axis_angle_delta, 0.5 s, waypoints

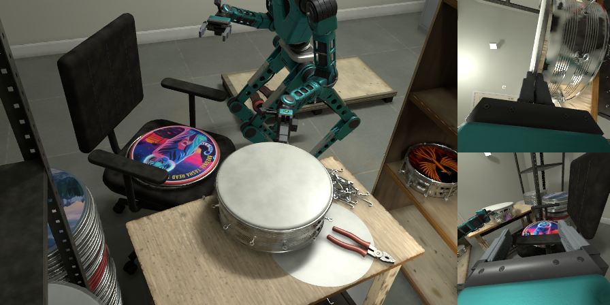R 378 -72 779, 53 84 -7, 85 -53 2, 94. L 316 575 694, 44 90 -4, -2 -3 -100, 9. Camera 852 1585 1628, -24 -71 -66, -95 30 3

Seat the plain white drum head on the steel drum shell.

right position: 0.0 0.0 0.0
left position: 0.0 -0.1 -0.5; rotation: 0.99 -0.14 -0.06 0.3; gripper: 0.0
